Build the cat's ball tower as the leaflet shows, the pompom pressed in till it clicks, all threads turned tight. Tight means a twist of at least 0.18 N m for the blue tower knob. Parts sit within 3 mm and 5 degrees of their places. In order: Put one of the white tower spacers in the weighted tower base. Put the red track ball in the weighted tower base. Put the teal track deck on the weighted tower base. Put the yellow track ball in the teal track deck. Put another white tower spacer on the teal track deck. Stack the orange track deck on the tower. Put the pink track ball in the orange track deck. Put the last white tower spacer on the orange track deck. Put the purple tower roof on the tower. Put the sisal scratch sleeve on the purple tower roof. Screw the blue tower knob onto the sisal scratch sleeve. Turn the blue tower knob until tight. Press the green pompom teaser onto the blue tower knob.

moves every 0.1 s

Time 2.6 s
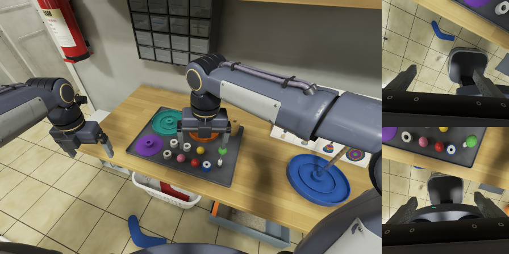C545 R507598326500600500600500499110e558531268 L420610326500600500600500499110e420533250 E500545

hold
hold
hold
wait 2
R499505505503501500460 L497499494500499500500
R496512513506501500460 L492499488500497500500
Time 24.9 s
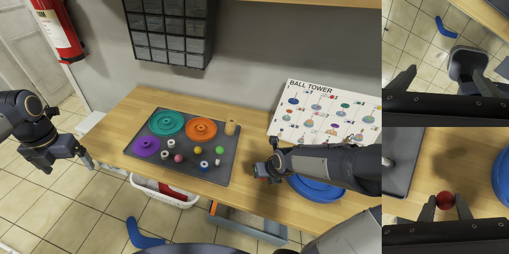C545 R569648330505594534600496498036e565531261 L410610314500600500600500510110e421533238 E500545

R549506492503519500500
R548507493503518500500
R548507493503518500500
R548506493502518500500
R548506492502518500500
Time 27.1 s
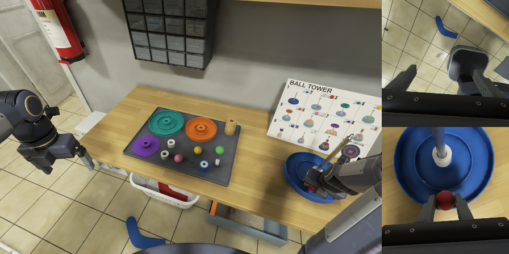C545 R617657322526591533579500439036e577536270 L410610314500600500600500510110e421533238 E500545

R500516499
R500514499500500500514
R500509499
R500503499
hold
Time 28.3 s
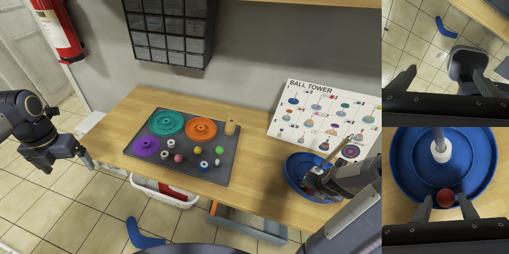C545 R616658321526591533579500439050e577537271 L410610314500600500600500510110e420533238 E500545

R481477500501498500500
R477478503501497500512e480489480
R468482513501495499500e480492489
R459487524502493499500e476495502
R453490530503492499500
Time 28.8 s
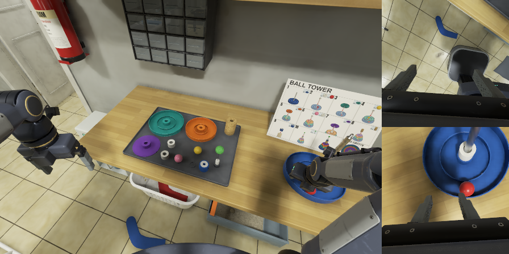C545 R600648327523590538584501446056e565532264 L410610314500600500600500510110e420533238 E500545

R453490530503492500500
R453490530503492500500
R453490529503492500500
R453490529503491499500
R453489529503492500500
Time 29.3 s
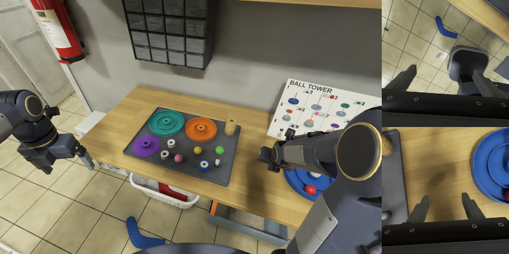C545 R575643344519587545591502459062e550531269 L410610314500600500600500510110e421533238 E500545

R454490529503492500500
R453490529504491500500
R454490528503492500500
R453489529503492500500
R455490528503492500500
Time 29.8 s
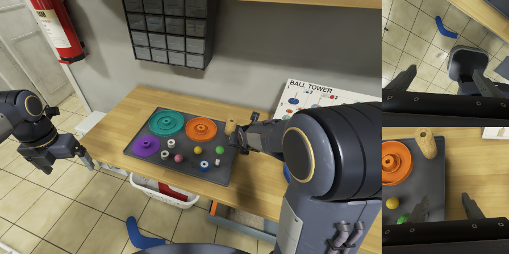C545 R549637360512584552596503474062e538533273 L410610314500600500600500510110e421533238 E500545

R454490528503492500500
R454489528503492499500
R453489529503491499500
R455490528503492500500
R455490529504492500500
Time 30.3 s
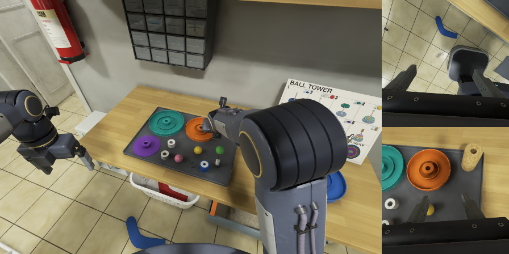C545 R523632377505582558599502489062e527538280 L410610314500600500600500510110e421533238 E500545

R454489529504492500500
R455489528503492500500
R454489528503492500500
R455490528503492500500
R455491528503492500500
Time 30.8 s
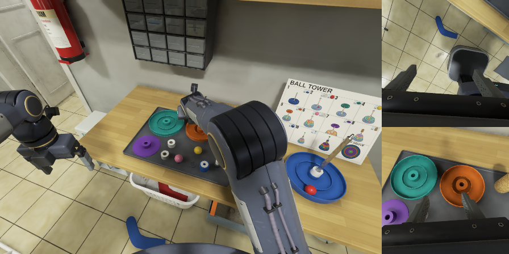C545 R497627393496578562600502504062e518546289 L410610313500600500600500510110e421533238 E500545

R454492529503492500500
R455498530503492500500
R458507531503492500500
R463520530503493500500
R470530528503495500500
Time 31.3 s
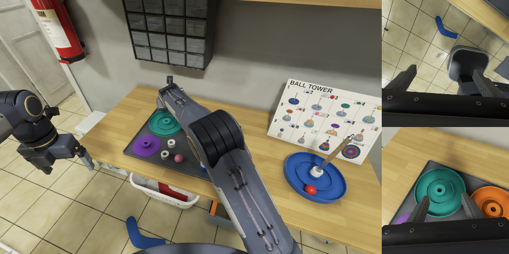C545 R473629410488576564598500518062e510563303 L410610313500600500600500510110e421533238 E500545

R479539524502497500500
R487545520501498500500
R495538514
R499526508
R500513503
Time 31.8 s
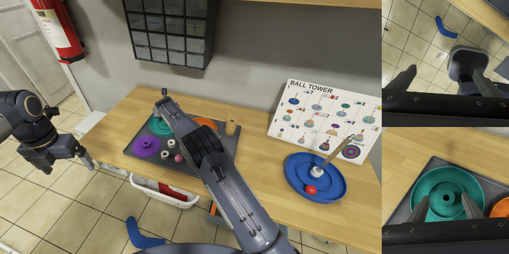C545 R466649420486575565598500521062e506584313 L410610313500600500600500510110e421533237 E500545

hold
hold
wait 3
R502499499
R503498499
hold
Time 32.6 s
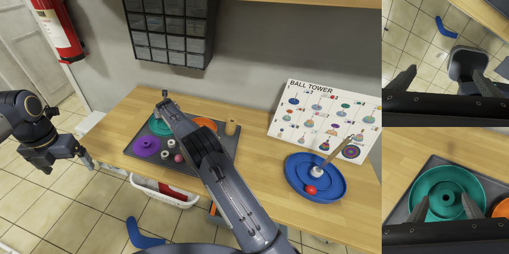C545 R466651420486575565598500521062e506584313 L410610313500600500600500510110e421533238 E500545

hold
hold
R500506502
R499515506
R498523510
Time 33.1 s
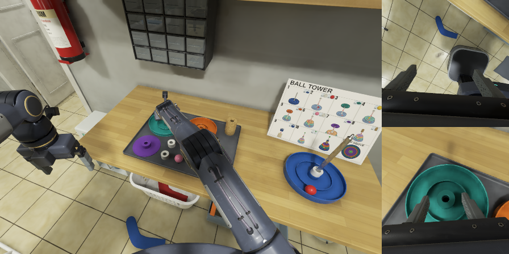C545 R466655422486575565598500521062e506588315 L410610313500600500600500510110e421533238 E500545

R498525511
R499522507
R500515502501500501460
R500507500501500501460
R501503499500500500460
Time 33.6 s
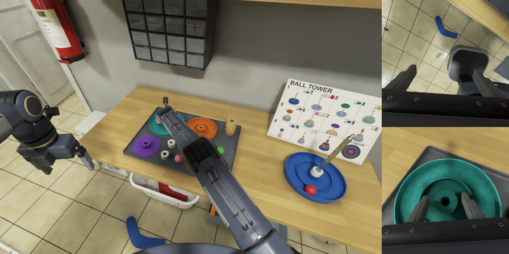C545 R465664425486574565598500521062e506600318 L410610313500600500600500510110e421533237 E500545

hold
hold
R501499499500500500460
R501499499500500500490
R501499499500500500490
R501499499500500500490
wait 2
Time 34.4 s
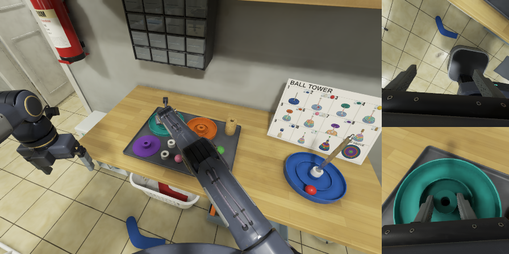C545 R465664425486574565598500521043e506601318 L410610313500600500600500510110e421533238 E500545

hold
R501489498
R504477497
R513465493501502500500
R525461487501505500500
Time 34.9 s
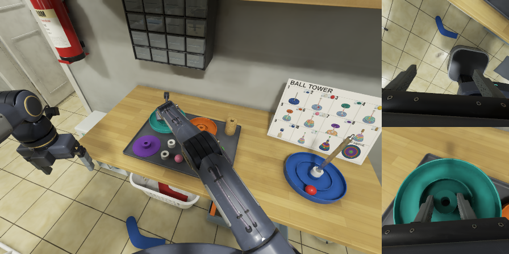C545 R469654423487574566598500519043e507592316 L410610313500600500600500510110e421533237 E500545

R537465481500507500500
R545474478500508500500
R547478477500509500500
R547478477500509500500
R548477476500509500500
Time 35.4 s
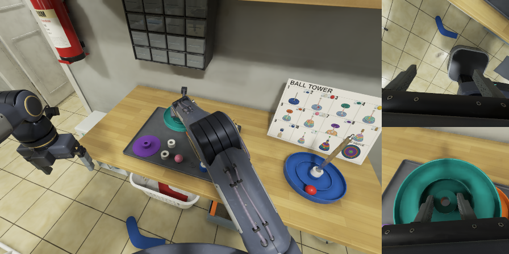C545 R492641412497574567600500504043e511565305 L410610313500600500600500510110e421533238 E500545

R549478476499510500500
R549478476499510500500
R548478477500509499500
R548478477500509499500
R548477476500509500500
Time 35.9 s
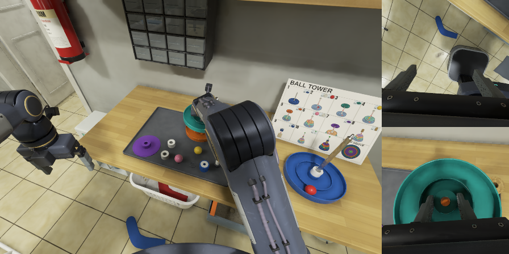C545 R518629399509574566599500487043e518549292 L410610313500600500600500510110e421533238 E500545

R548478476500509500500
R549477476500510500500
R547478477500509499500
R549478476500509499500
R549478476500510500500
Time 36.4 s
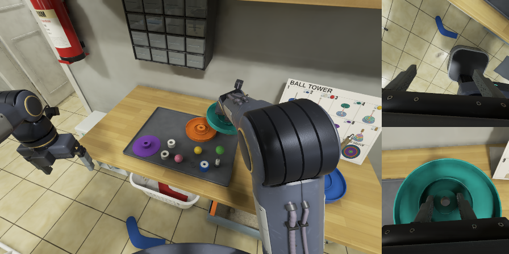C545 R544618386520574564595500470043e527538280 L410610313500600500600500510110e421533238 E500545

R547478477500509500500
R549477476500509499500e513490479
R548477476500509499500
R547477476500510500500
R548477476500510500500
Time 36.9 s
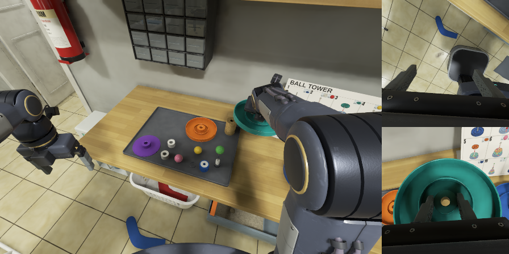C545 R570606373531575559589500454043e536532268 L410610314500600500600500510110e421533238 E500545

R548477476501509499500
R547478476501509499500
R547479476500509500500
R548479476500509500500
R550482474500509499500
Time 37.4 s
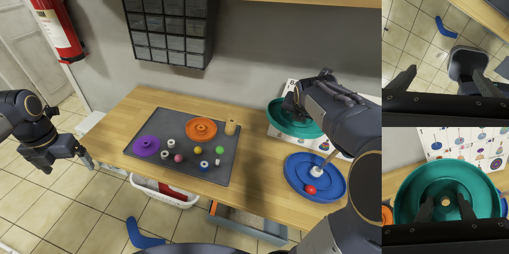C545 R596595359540575553580501440043e547529258 L410610314500600500600500510110e421533238 E500545

R550486474500509499500
R550490474500509499500
R549494474500509499500
R550498474500509500500
R548500475501508500500
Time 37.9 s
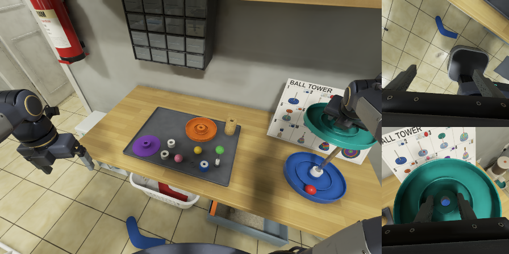C545 R623592345548575546569500427043e555529253 L410610314500600500600500510110e421533238 E500545

R537501480501506499500
R524500486500504499500
R512499492
hold
hold
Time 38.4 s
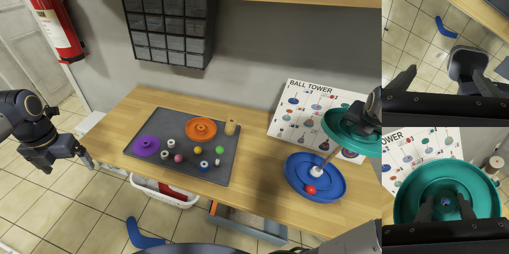C545 R632593340551574543565500424043e559529253 L410610314500600500600500510110e420533238 E500545

hold
hold
hold
R499499499
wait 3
R499505499
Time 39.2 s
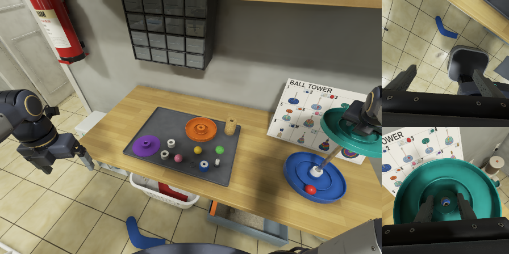C545 R632593341551574543565500424043e559529253 L410610314500600500600500510110e420533238 E500545

R499513499
R500518499
R500521499
R499526499
R500532499
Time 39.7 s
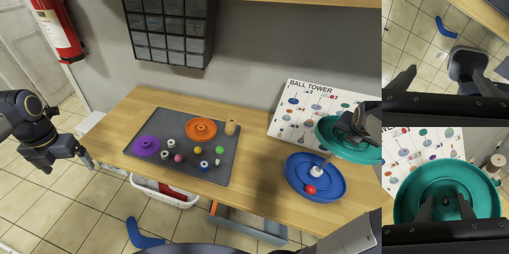C545 R632604341551574543565500424043e560530257 L410610314500600500600500510110e420533238 E500545

R500539499
R499544499
R499547498
R499546498
R499547499
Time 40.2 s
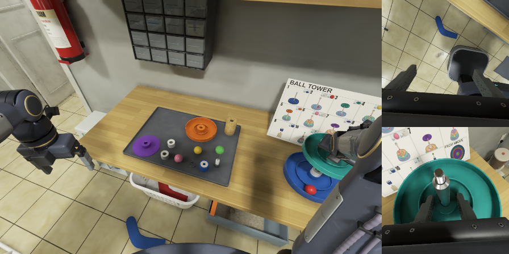C545 R632629341551574544565500424043e560533273 L410610314500600500600500510110e421533238 E500545

R499545499
R499540498
R499529499
R499521498
R500513499500500501515
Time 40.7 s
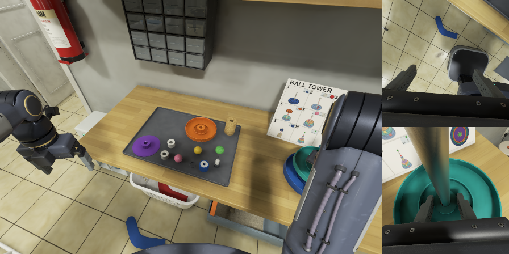C545 R631648340551574544565500424043e563541290 L410610314500600500600500510110e420533238 E500545

R500506499
hold
R499499499
hold
hold
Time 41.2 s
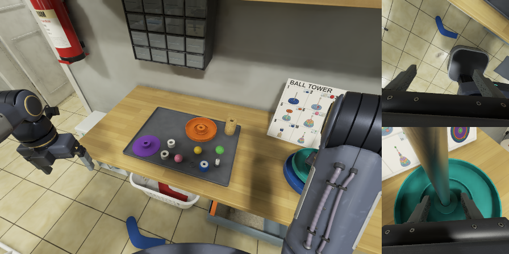C545 R632650341551574544565500424058e564542291 L410610314500600500600500510110e421533238 E500545

hold
hold
R495492495
R488484490
R476477489500499500500
R464474491499497500496
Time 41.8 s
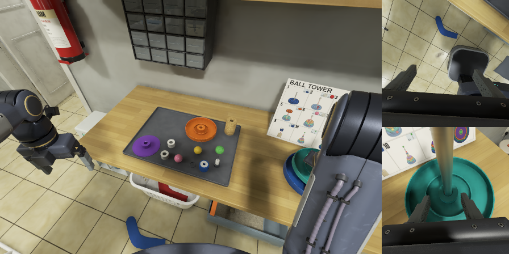C545 R624643337550575544566500425058e558538284 L410610314500600500600500510110e420533238 E500545

R454479498498495501500
R449487506497493502500
R448491510496493502500
R447492510496493502500
R446491510497492502500
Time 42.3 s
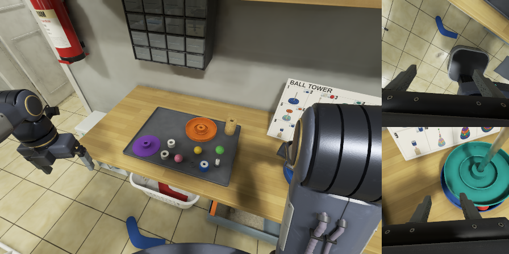C545 R595636341542579545575498434054e540533273 L410610314500600500600500510110e421533238 E500545

R448491510497492502500
R447491510497492502500e484497482
R446491510497492502500
R446491510497492503500
R447491510497492503500
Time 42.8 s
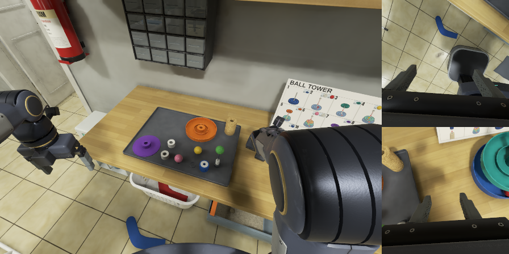C545 R566631347532583546584498446054e531532264 L410610314500600500600500510110e421533238 E500545

R446491510496492502500
R447491510496493502500
R448491510497493503500
R446490510497492503500
R447491509497492502500
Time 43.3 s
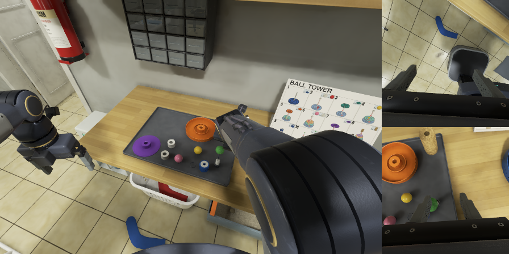C545 R536626353522587544591498459054e525533261 L410610314500600500600500510110e421533238 E500545

R447493510497492503500
R449499512497492503500
R451507514497492502500
R458521516497493502500
R468533518498495502500
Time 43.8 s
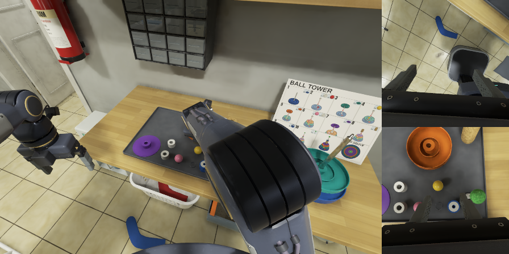C545 R510632361513590541596499472054e517538269 L410610314500600500600500510110e421533238 E500545

R482542517499497502500
R493545515500498501500
R500536511
R503524506
R503512503
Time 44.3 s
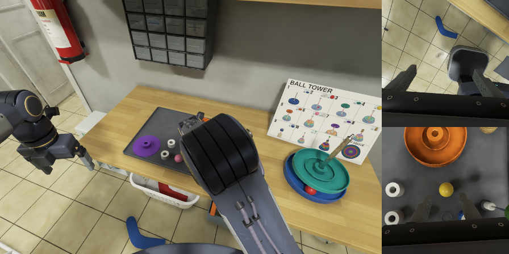C545 R506651368512591541597499474054e509548283 L410610313500600500600500510110e421533238 E500545

hold
hold
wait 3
R503499499
hold
hold
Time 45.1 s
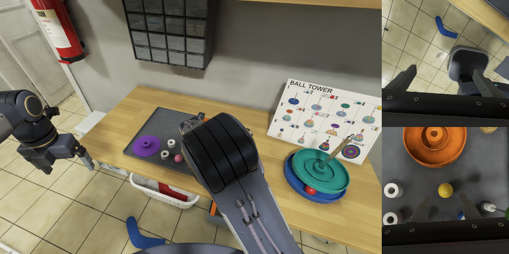C545 R507651368511590541597500474054e509548284 L410610314500600500600500510110e421533238 E500545

hold
R502507503
R503515507
R504523510
R504526511
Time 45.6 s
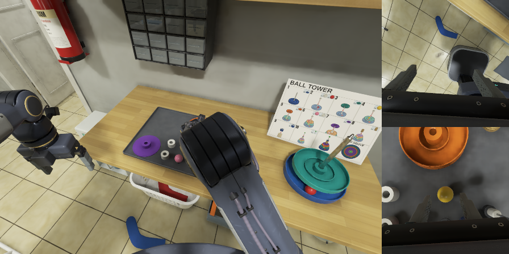C545 R508657371511590541597500474054e508552289 L410610314500600500600500510110e421533238 E500545

R503523507
R501515503500500501460
R501508500500500501460
R501503499500500500460
hold
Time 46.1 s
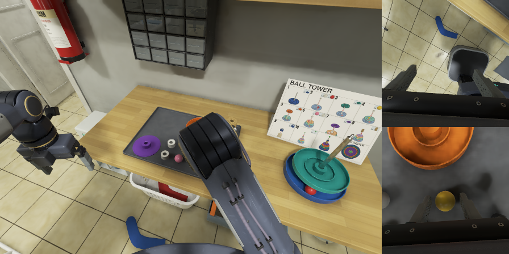C545 R508665373511591541597500474054e507557294 L410610313500600500600500510110e421533238 E500545

hold
R501499499500500500460
hold
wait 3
R501490499
R501479499
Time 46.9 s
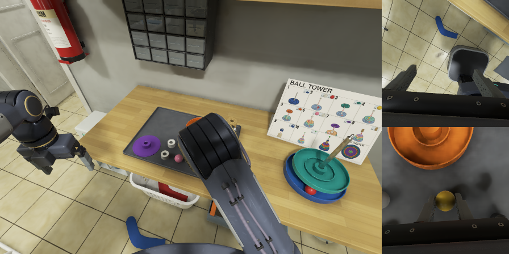C545 R509664373511591541597500474036e507556293 L410610313500600500600500510110e421533238 E500545

R501465499
R502455499
R507450497
R512451495500501500500
R521454491500503500500
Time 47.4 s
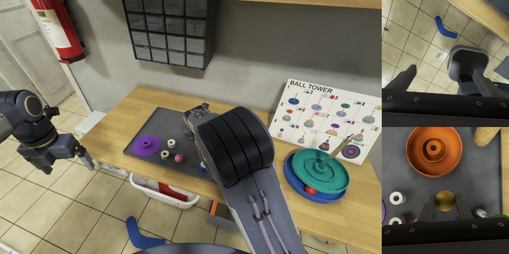C545 R511641372511591541596500474036e515545284 L410610313500600500600500510110e421533238 E500545

R530460487500505500500
R540472483500506500500e519483479
R546484481500507500500
R547495480500507500500
R549502480500508500500
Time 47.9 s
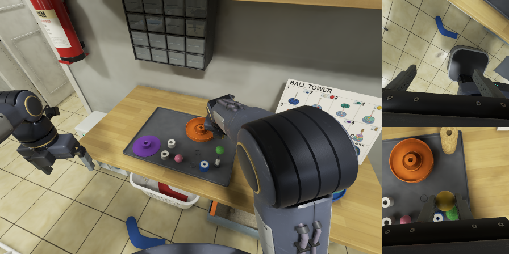C545 R532628364515591539593501463036e527535273 L410610314500600500600500510110e421533238 E500545

R549506480500508499500
R549508479500508499500
R547508479500507500500
R549508479500507500500
R548508479500507500500
